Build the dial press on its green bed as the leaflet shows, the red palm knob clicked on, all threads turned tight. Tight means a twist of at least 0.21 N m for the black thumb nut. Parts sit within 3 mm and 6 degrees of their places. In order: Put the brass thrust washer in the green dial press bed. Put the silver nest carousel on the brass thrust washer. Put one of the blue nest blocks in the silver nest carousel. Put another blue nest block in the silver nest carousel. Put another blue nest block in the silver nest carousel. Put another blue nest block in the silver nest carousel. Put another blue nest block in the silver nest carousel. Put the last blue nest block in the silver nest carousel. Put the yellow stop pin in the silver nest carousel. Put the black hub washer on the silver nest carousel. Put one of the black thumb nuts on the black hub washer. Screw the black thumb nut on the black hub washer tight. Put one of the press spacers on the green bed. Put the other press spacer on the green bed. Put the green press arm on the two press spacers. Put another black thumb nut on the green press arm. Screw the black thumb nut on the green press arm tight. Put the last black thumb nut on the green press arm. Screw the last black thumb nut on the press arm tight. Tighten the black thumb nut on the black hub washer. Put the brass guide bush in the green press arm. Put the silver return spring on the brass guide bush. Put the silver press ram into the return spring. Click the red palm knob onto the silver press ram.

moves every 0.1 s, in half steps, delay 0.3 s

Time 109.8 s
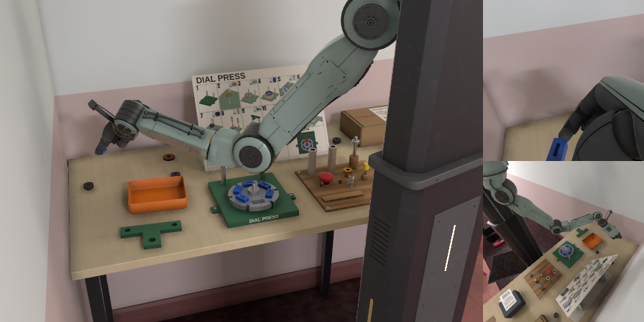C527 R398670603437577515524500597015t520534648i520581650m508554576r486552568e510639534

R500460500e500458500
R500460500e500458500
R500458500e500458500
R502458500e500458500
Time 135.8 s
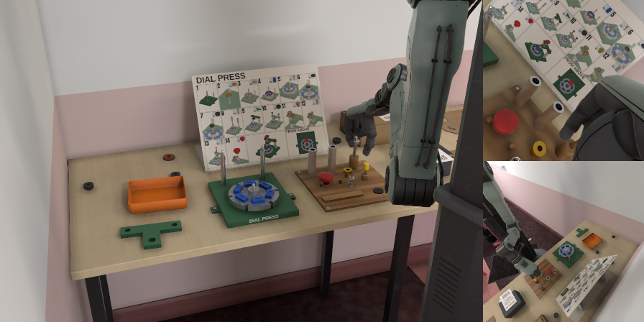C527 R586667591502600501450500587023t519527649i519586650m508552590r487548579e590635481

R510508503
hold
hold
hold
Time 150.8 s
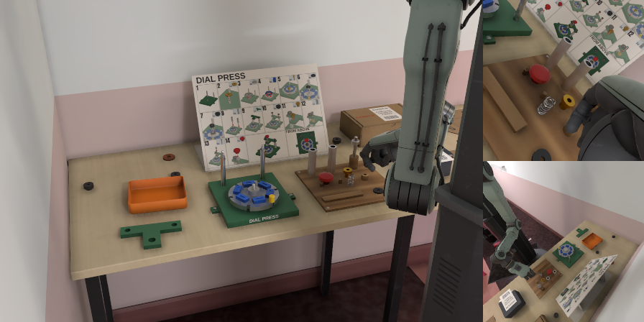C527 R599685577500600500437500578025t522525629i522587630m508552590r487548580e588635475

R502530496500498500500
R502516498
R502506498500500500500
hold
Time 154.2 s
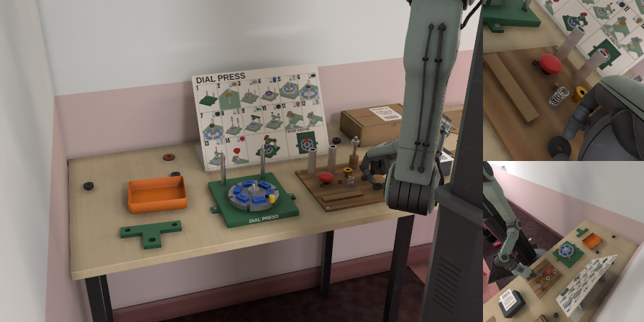C527 R598691577500600500435500576011t522535629i523576631m508554576r487550568e589635475

R409472484500466500500
R405476484500464502500
R405480486500464502500
R405482486500464502500
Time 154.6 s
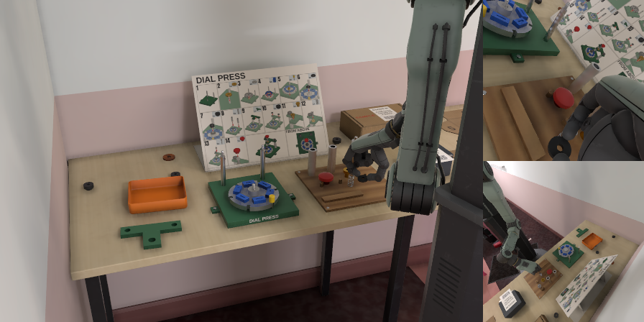C527 R584684575501600500422501562011t522535629i523576631m508554576r487551567e589635474

R403484483500464504500
R403486483500466504500
R403486485500466502500
R403488485500464502500
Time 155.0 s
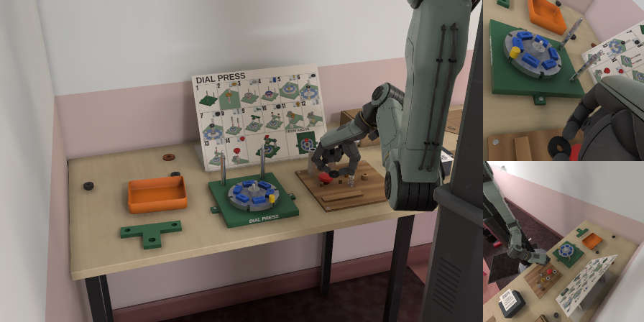C527 R562679573501600500408501538011t522535629i523576631m508554576r487551567e589635477

R401490485500464502500
R401492483500466502500
R407494484498466504500
R415498486498468504500
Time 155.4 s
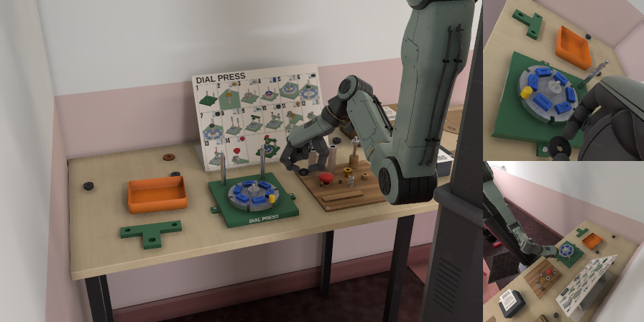C527 R540675570501600500401501512011t522535629i523576631m508554576r487551567e588634484

R425500489500474502500
R439502491500478502500
R457506492500484502500
R474510494500490502500
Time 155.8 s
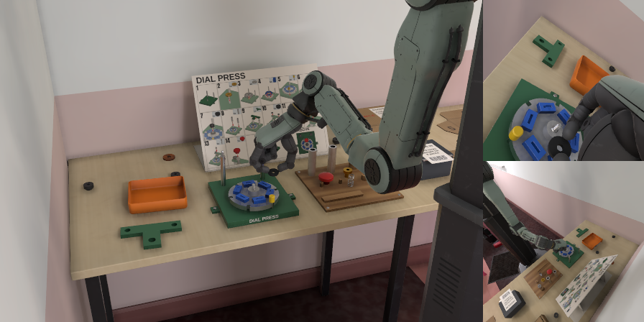C527 R520674567501600500401501486011t522535629i523576631m508554576r487551567e582633494

R488508495500494502500
R496504498
hold
hold
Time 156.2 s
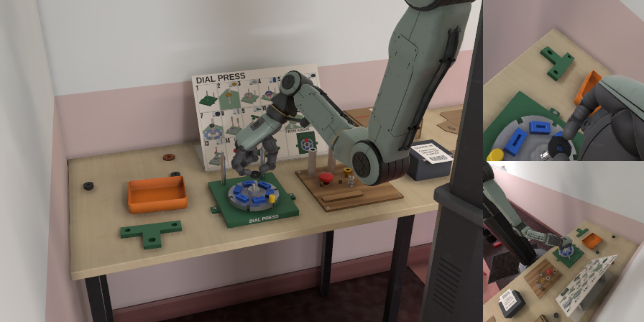C527 R509675566501600499404501473011t522535629i523576631m508554576r487551567e578631500

R502514500488500499500
R502524502474500496500
R502526504476500496500
R500522504484500499500
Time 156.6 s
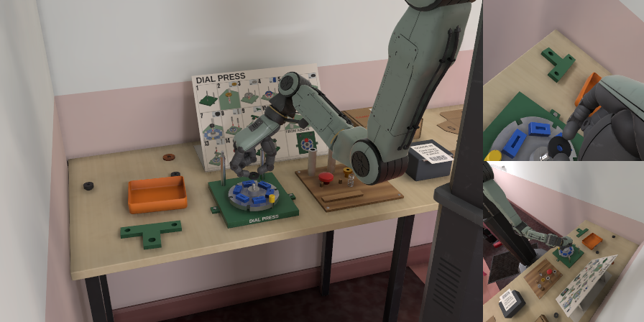C527 R508676566500600498404500472011t522535629i523576631m508554576r487551567e577631500

R500514498492500499500
R502508496
R502508496
R502508498
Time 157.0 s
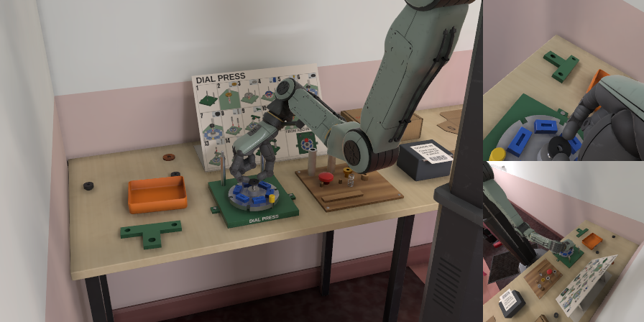C527 R508681566502598482404497472011t522535629i523576631m508554576r487551567e574629508

R502506498
hold
hold
R502508498
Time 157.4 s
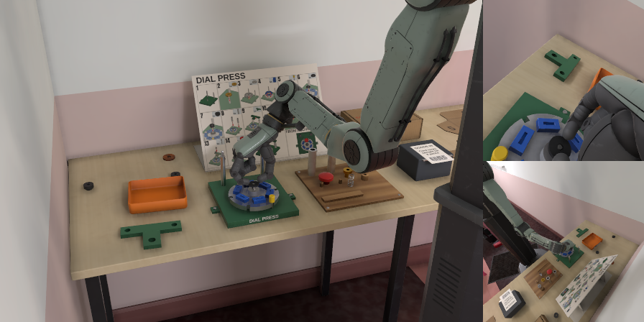C527 R508683566503598482404497472010t522535629i523576631m508554576r487551567e574628508

R502514498
R500514498
R500510498t499502499i501494497
R502506498
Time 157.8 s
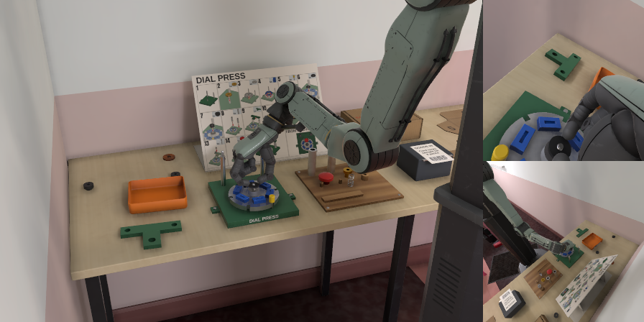C527 R508684566503598482404498472010t522535629i523576631m508554576r487551567e574628508

hold
hold
Rt500502499i501496498
Rt500501500i500499500
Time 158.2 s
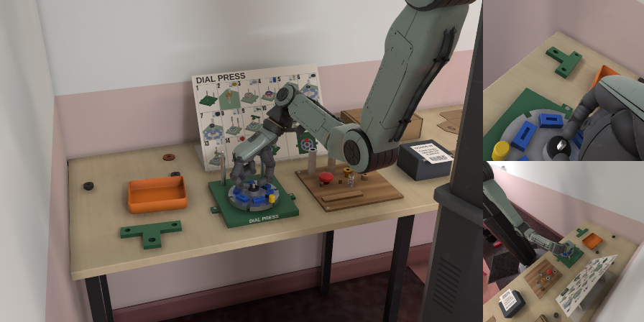C527 R508686566503598482404498472010t522535629i523576631m508554576r487551567e574628508

Rt500499500i500501500
hold
Rt500498500i500502500
Rt500497500i499504500m500499503r500499503
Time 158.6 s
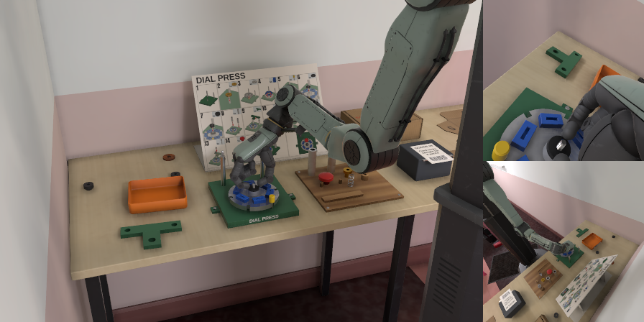C527 R508686566503598482404498472010t522535629i523576631m508554576r487551567e574629508

Rt500494500i499507499m500499508r500499506
Rm500499510r500499506
Rt501498500m500499508r500499507
Ri500501500m500500506r500499506
R500498498r500499505
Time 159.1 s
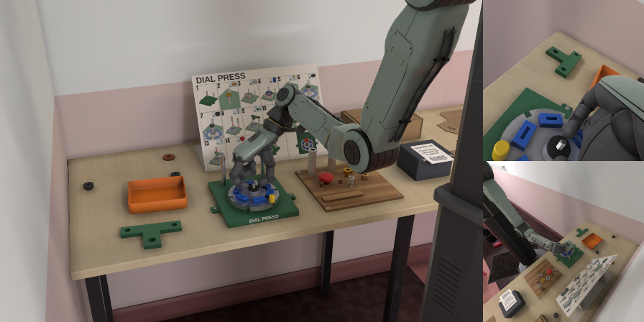C527 R508686566503598482404498472016t522531629i523580631m508553579r487550570e574628508

R500486498498502500500r500499503
R498468498498504500500m500500501
R490448495500506500500m500500501
R482432494500510500500
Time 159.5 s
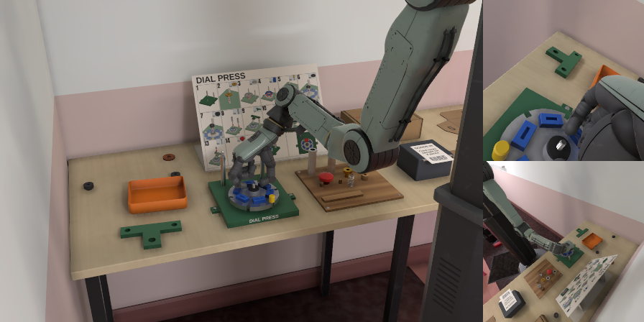C527 R508685566503598482404498472019t523529629i523583630m508552588r487549578e574628508

R475420492498514498500
R470416493496514498500
R472424494496512500500
R474438496498510502500
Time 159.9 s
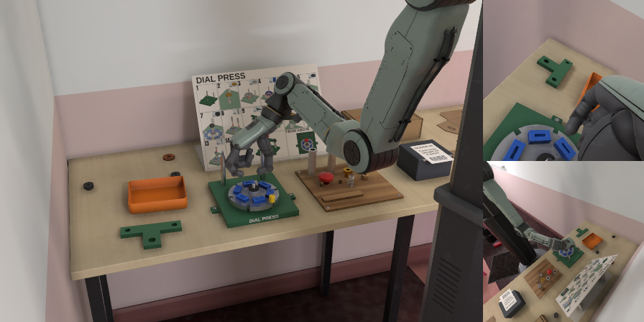C527 R506674566502598482403497477020t523529629i523584630m508552589r487548579e574629508

R480454496498508500500
R486468495498504500500
R494484495500502500500
hold
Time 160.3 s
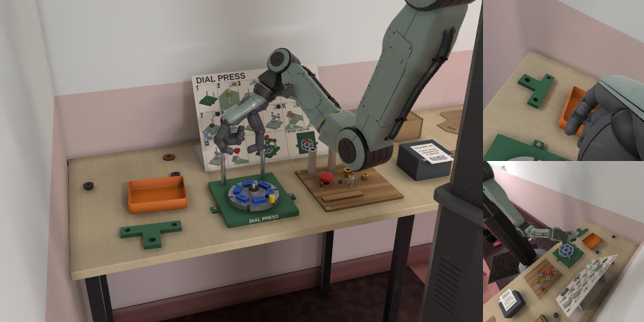C527 R499657565500598480401498487020t523529629i523584630m508552590r487548579e571627510

R502500498
hold
hold
hold
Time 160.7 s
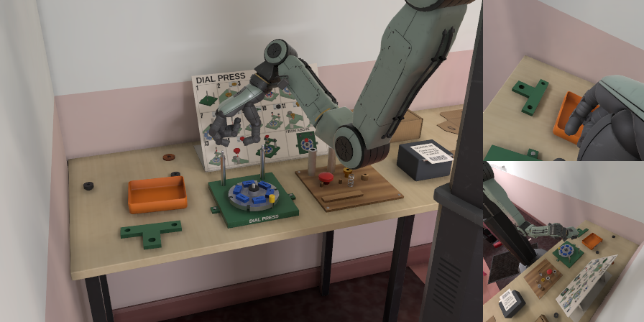C527 R497653564501598479401498489020t523529629i523584630m508552590r487548579e570627511

Rt500499501i500501502
Rt500493510i498510512
Rt500478519i496525519
Rt501468518i497533515
Rt500468509i500526506
Rt497480501i501513500
Rt496490498i500506499
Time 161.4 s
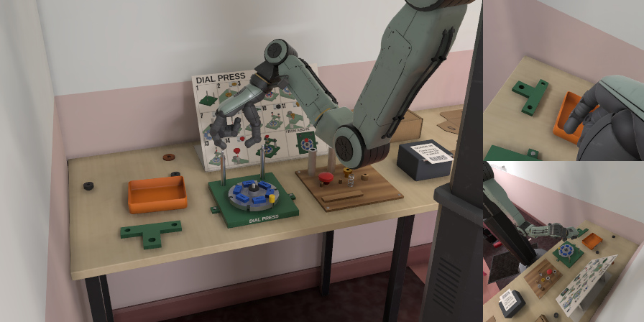C527 R497653564501598479401498489034t523521640i520596644m508552590r487548579e570627511

Ri500503499
hold
B503500500
B512500500
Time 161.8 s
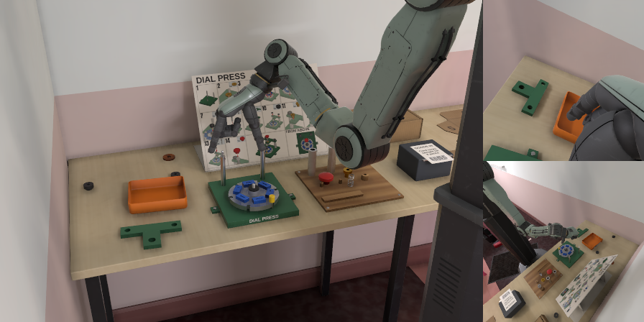C527 R497653564501598479401498489080t521489648i520623649m508552590r487548579e570627511

B525500500
B537500500
B545500500
B551500500
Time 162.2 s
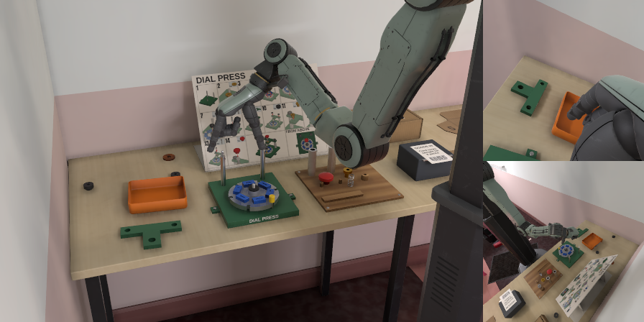C527 R497652566500598480401498489081t519487648i520623649m508552590r487548579e569627512

B552500500
B550500500
B545500500
B537500500
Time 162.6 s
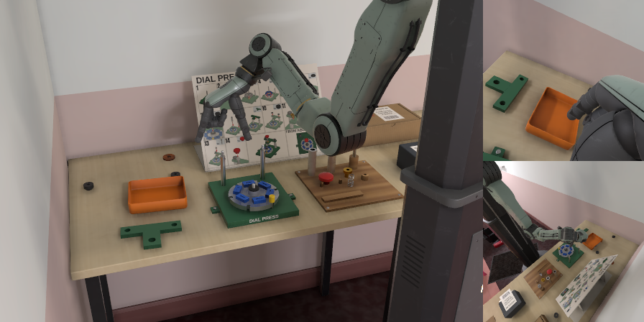C527 R486653583500598479401498489081t519487648i520623649m508552590r487548579e559627529

B525500500
B513500500
hold
hold
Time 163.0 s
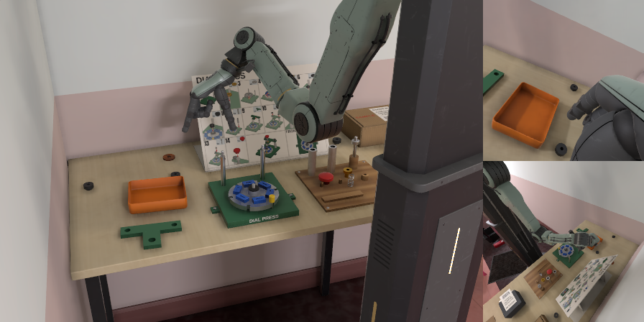C527 R477652598500598480401498489081t519487648i520623649m508552590r487548579e547626548

hold
hold
R500502500
hold
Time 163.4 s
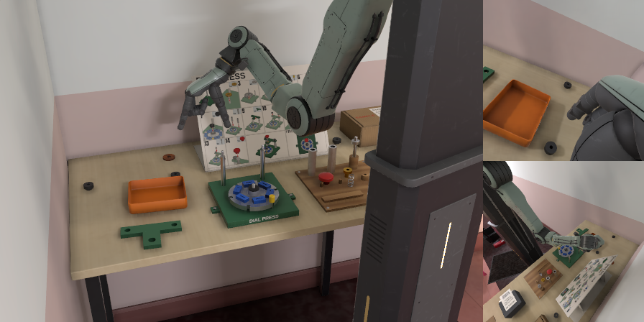C527 R473653604501598479401498489081t519487648i520623649m508552590r487548579e544625553

hold
hold
hold
R500502500
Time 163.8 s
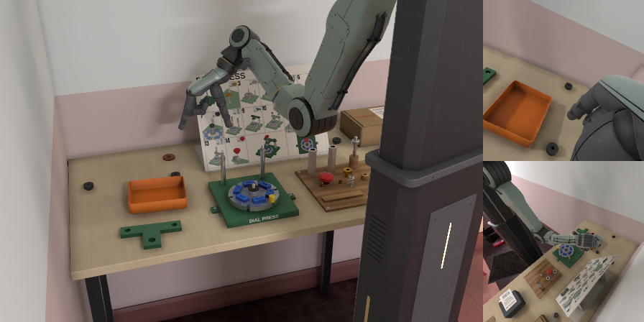C527 R474653603501598479401498489081t519487648i520623649m508552590r487548579e545625552

R500512502e500512500
R500526502e500526500
R500540500e500536500
R500548498e502540498
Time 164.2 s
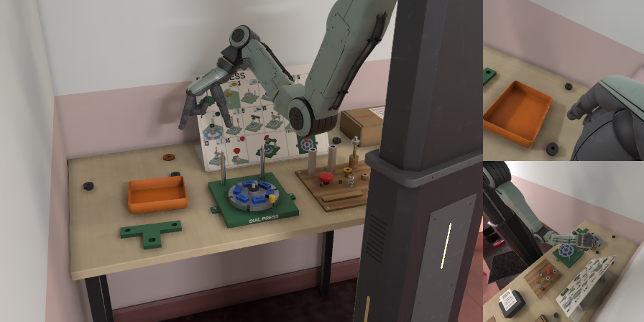C527 R474653602500598480401498489081t519487648i520623649m508552590r487548579e545625552

R500548498e502542498
R500540500e500540500
R500538502e500540500
R500538502e500540500
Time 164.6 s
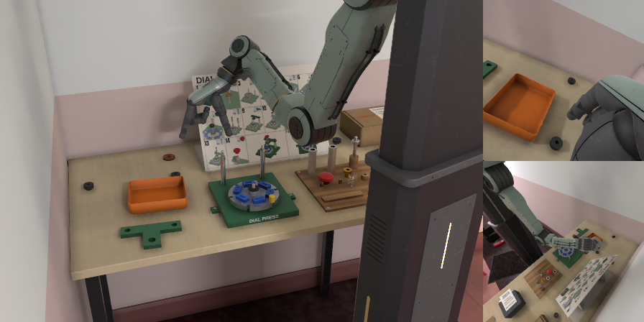C527 R474661602501598479401498489081t519487648i520623649m508552590r487548579e545633552

R500540500e500540500
R500538500e500540500
R500532500e500540502
R500520500e498532504
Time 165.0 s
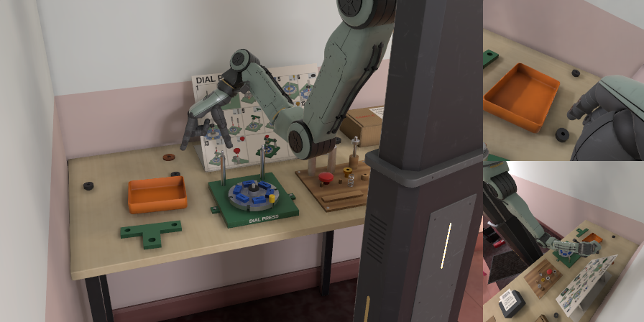C527 R474670603500598479401498489081t519487648i520623649m508552590r487548579e545642552

hold
hold
hold
hold
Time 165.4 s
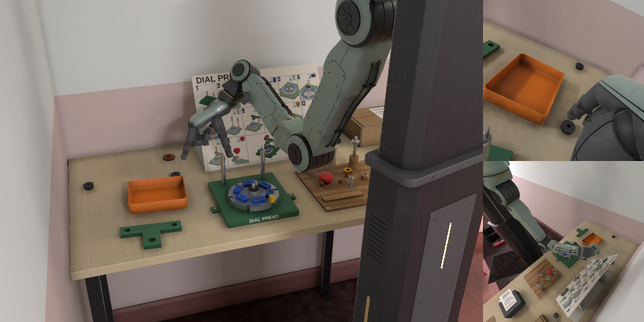C527 R474678603500598479401498489081t519487648i520623649m508552590r487548579e545650552

hold
R486502497500506500500t500505501i500499500
R468500495498514500500t500508501i500495501
R448498493496522500500t500511501i500493501
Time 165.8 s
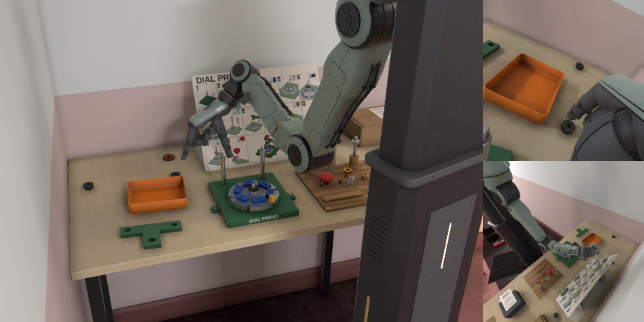C527 R474678603500598479401498489081t519487648i520623649m508552590r487548579e545650552

R433498490496530500500t500511500i500493499
R427498489496534500500t500511500i500495499
R423498489496534502500t500510500i500497498
R423498487496536502500t500510500i500496499
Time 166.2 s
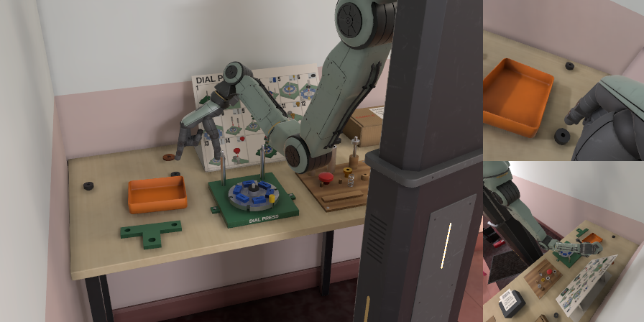C527 R465678602498597477400499502066t520497649i520613652m508552590r487548579e543650551

R423500487496536502500t500511500i500493500
R421500487496536504500t500510500i500490500
R421500489498536504500t500510500i500489500
R421500489498536504500t500509500i500489500
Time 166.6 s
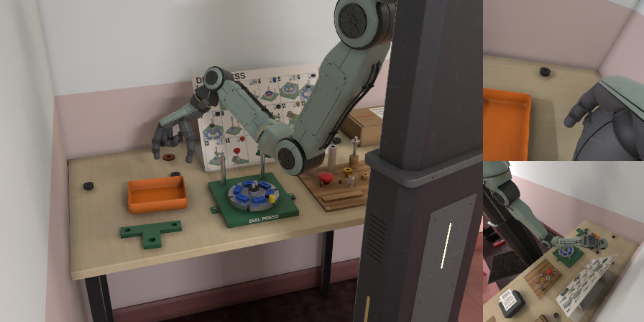C527 R448677599492596475404500529051t520510649i520607650m508552590r487548579e538650548

R421500487496536504500t500508500i500490500
R423500487496536504500t500502500i500495500
R423502487498536504500t500502500i500495500
R421504487498536504500t500502499i500496499
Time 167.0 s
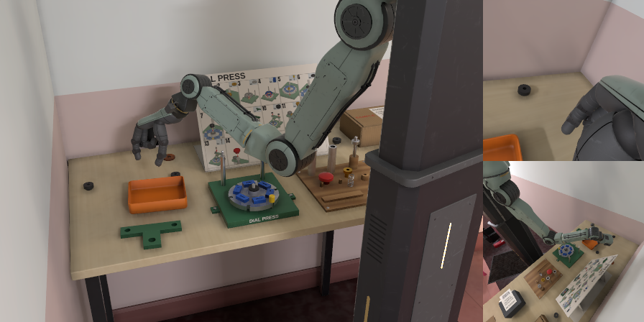C527 R430677597484595475415500553032t520522649i520594650m508552590r487548579e531648546

R421504487498536504500t501514497i501484497m500500497r500500498
R423504487498534504500t500501500i499498500m500501500r500500501
R425506487500534504500t501509499i501491499m500500499r500500499
R435508488500530504500t499494501i499506501m500500502r500500501
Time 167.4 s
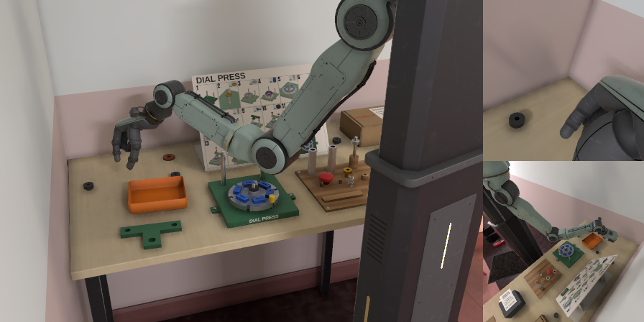C527 R412678594475594477433501574024t520526648i520587650m508552589r487548579e522645544

R449510489500524504500
R466512493500518504500i499506501r500500501
R478510496500512502500
R490506499500506502500
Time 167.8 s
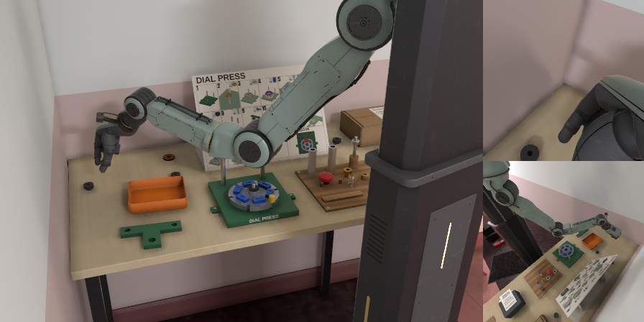C527 R396680592469593482452501588017t520531648i520582649m508552589r487548579e511639542

hold
hold
hold
hold
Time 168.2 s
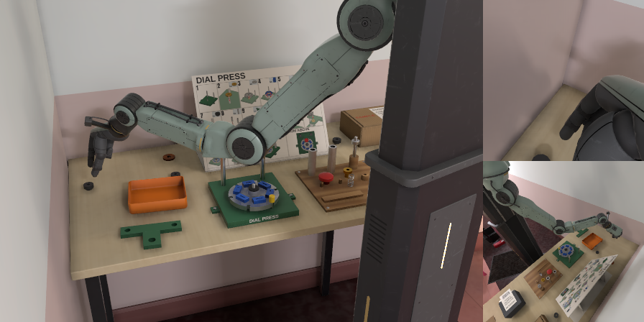C527 R392681592466593484459500591024t519526648i520586650m508552590r487548580e507637541

hold
R500500502
R500500504
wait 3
R494514495500502498500
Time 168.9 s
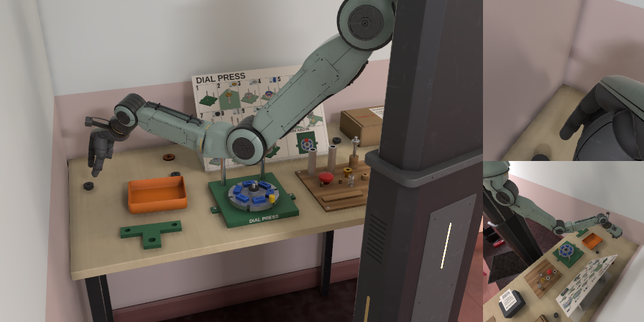C527 R392681592466593485459500591024t519526648i520586650m508552590r487548580e507637541

R489532491
R483544488
R483546490
R487536493
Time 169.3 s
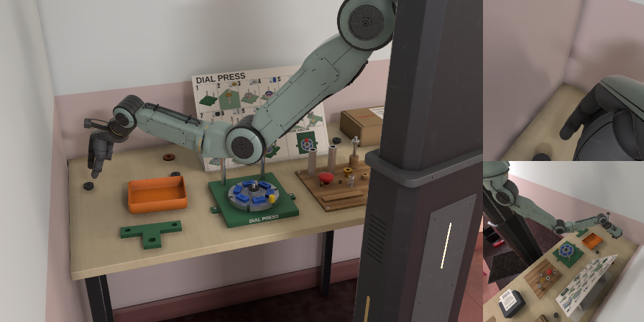C527 R391684592466593485460500592024t519526648i520586650m508552590r487548580e506636541

R492526495
R498514498
hold
R500498500
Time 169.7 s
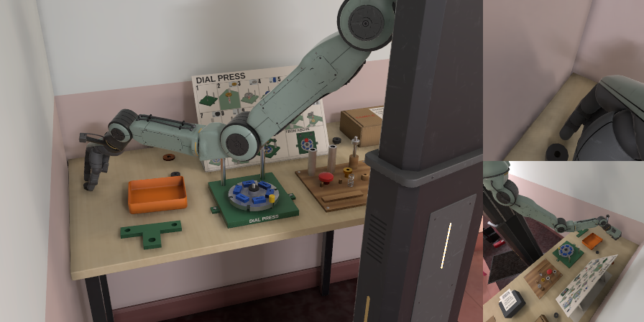C527 R388693590467593485460501592024t519526648i520586650m508552590r487548580e503634540

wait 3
Rt500503500i500497500
R500500500t500505500i500495500
hold
Rt500504500i500495500
Rt500503500i501495500
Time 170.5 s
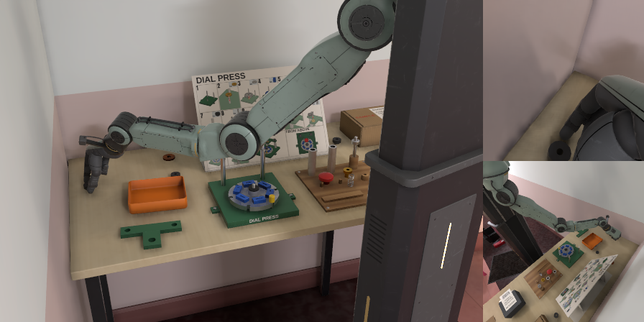C527 R388694589466593485460500592023t519527648i520586650m508552590r487548580e503633540

Ri501495500
Rt500503500i501495500
Rt500499500i500499500
Rt501505499i501494498m500500498r500500499
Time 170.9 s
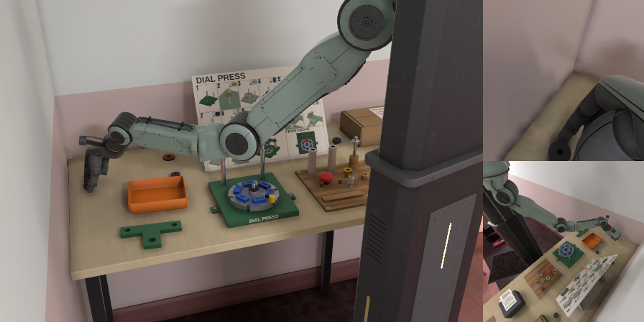C527 R388694589466593485460500592015t519532648i520580650m508552590r487548580e503633540

Rt501511497i501489496m500499496r500500496
Rt502515496i502486496
Rm500500496r500500496
R500492500m500500496r500500497
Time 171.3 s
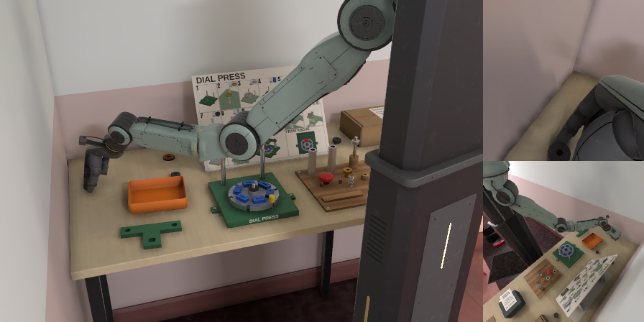C527 R388694589466593485460500592013t519532648i521577650m508552589r487548580e503633540

R500476500m500500496r500500497
R506464501500498500500m500500496r500500497
R514458501500494500500m500500496r500501497
R528462504500490500500
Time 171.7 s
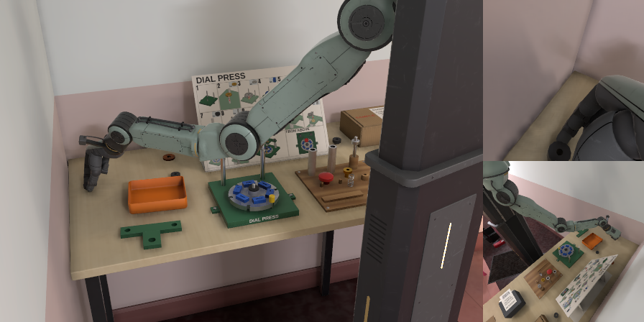C527 R388693589466593485460500592011t520534648i521576650m508552584r487548575e503633540

R543470508500488500500m500500497r500501497
R548484506500490500500
R538494503500492500500m500501498r500501498
R524500502500494500500
